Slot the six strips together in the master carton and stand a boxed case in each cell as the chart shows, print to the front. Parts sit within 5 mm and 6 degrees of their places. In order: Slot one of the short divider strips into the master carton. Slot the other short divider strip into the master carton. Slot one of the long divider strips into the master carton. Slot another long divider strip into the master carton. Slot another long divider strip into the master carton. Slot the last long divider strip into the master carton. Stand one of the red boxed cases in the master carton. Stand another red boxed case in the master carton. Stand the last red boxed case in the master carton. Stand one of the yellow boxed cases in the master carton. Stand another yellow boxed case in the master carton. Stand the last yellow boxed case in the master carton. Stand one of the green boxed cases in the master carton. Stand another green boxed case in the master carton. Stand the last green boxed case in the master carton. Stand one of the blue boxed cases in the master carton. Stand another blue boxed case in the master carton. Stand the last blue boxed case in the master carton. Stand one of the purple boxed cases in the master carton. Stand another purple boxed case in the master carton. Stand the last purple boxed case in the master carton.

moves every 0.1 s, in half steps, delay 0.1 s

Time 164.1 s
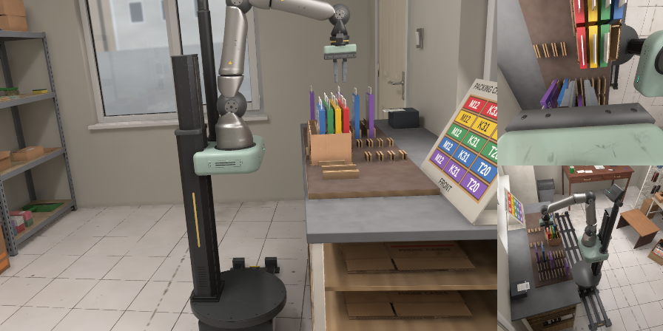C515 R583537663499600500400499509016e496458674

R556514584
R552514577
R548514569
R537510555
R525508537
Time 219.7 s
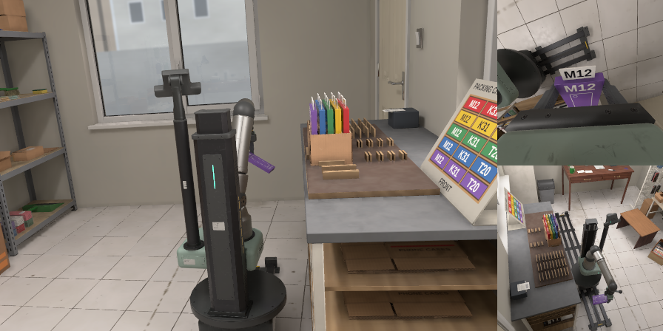C515 R488639815500600500536500593081e489567725

hold
R500498500
R500494500e504494500
R500488500e504486500
R502482500e502480500
R500476500e500474500
R500468500e500468500
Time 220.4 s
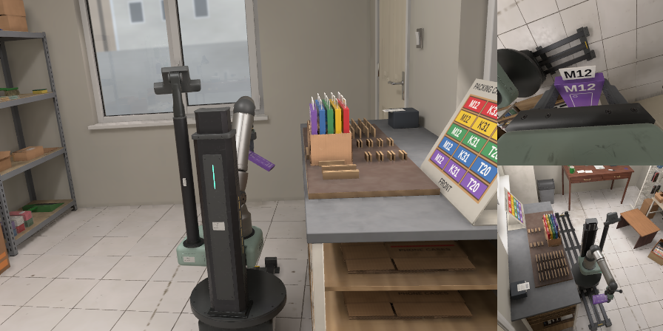C515 R488635815500600500536500593081e490563725

R500462500e500462500
R500458500e500460500
R500452500e498458498
R500446500e498458498
R500454500e500458500
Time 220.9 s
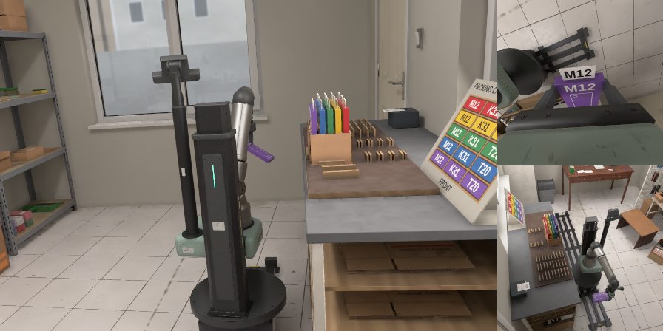C515 R488622815500600500536500593081e489551725

R500460500e500458500
R500458500e500458500
R500456500e500458500
R500458498e500458500
R500460498e500460500
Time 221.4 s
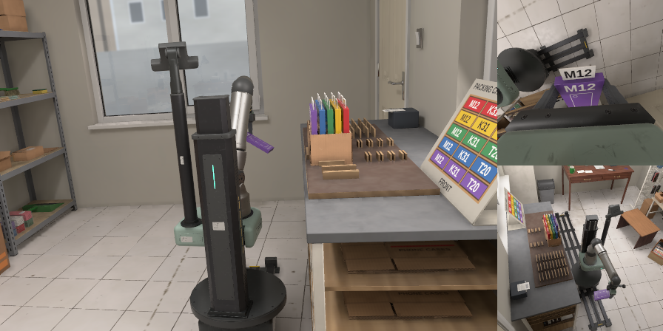C515 R488611815500600500536500593081e489542725

R500462500e500462500
R500462500e500462502
R500462500e500460502
R500460500e500460500
R500460500e500460500
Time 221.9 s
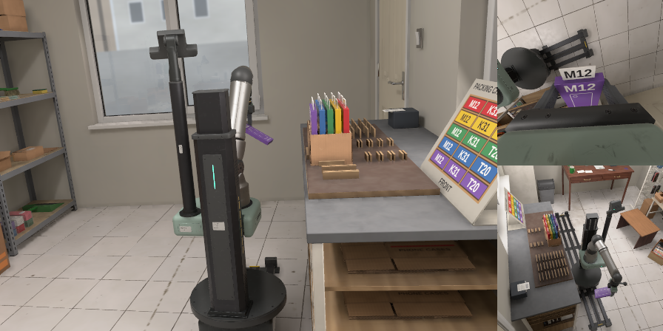C515 R488599815500600500536500593081e489529725

R500462500e500460500
R500458500e500460500
R500458500e500460500
R500460500e500460500
R500462500e500460502
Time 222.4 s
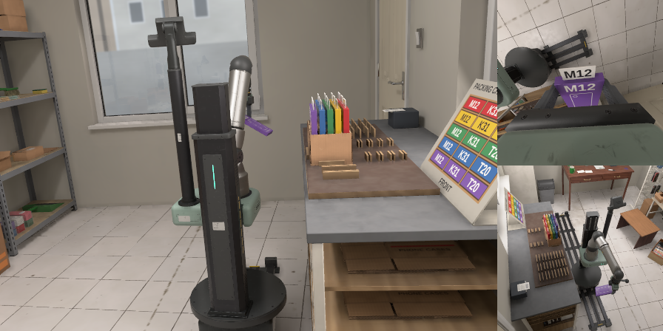C515 R488588815500600500536500593081e489517725

R500462500e500460502
R500458500e500460500
R500458500e500460500
R500460500e500460500
R500460500e500460500
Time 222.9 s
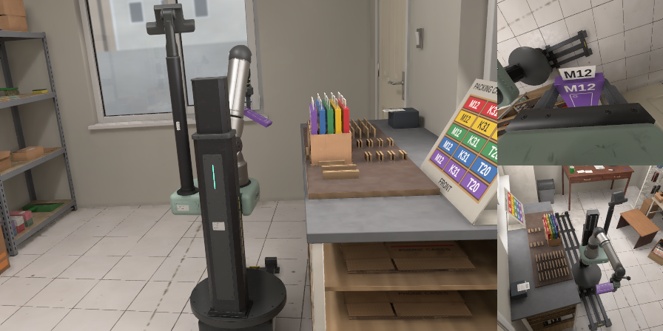C515 R488577815500600500536500593081e490506725

R500460500e500460500
R500460500e498460500
R500462500e500460500
R500460500e500460500
R500460500e500460500
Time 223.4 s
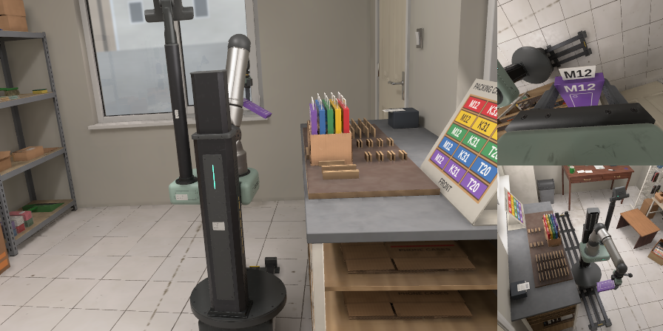C515 R488567815500600500536500593081e489497725

R500460500e500460500
R500460500e500460500
R500460500e500460500
R500458500e500460500
R500460500e500460500
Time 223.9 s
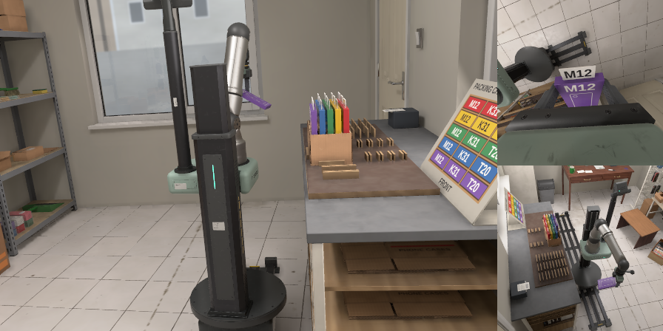C515 R488554815500600500536500593081e489484725

R500462500e500460500
R500460500e500460500
R500460500e500460500
R500462500e500460500
R500468500e500460502
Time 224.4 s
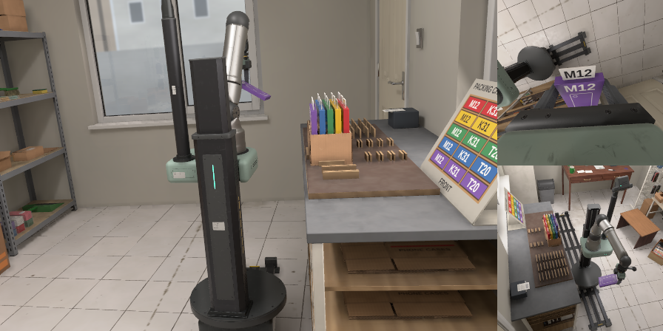C515 R488544815500600500536500593081e489473725

R500476500e500466502
R500482500e500476500
R500486500e500488500
hold
hold
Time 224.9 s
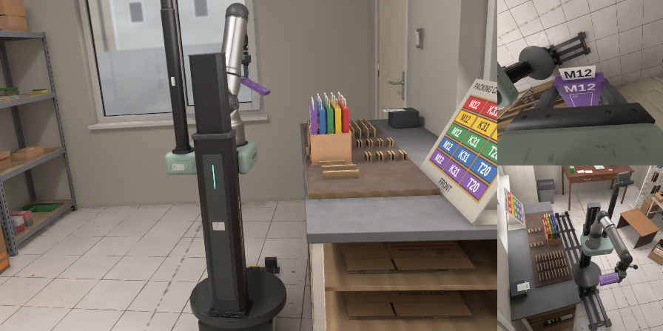C515 R488539815500600500536500593081e490467725

hold
B500500497
B500500491
B500500484
B500500476
B500500469
